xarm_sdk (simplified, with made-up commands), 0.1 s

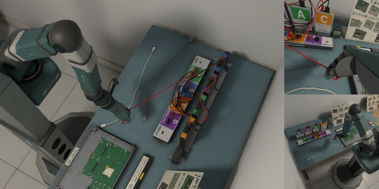R 167 -378 92, 43 4 -90, -41 -88 -23, 0, tips 16 42 126, 18 52 126, 7 45 65. Base. Camera -261 -808 1431, 36 28 -89, 49 -87 -7
arm.set_servo_cartesian([167.3, -378.1, 92.4, -165.7, -21.1, -30.1])
arm.set_gripper_position(0)
arm.move_thumb(16.4, 42.2, 125.6)
arm.move_index(17.7, 51.8, 125.9)
arm.move_middle(6.7, 44.8, 64.9)
base.move(0.0, 0.0, 0.0)

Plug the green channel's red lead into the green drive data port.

arm.set_servo_cartesian([164.3, -376.5, 93.6, -165.7, -21.2, -29.8])
arm.move_thumb(16.0, 52.0, 122.5)
arm.move_index(18.1, 43.8, 122.9)
base.move(0.1, 0.0, 0.0)
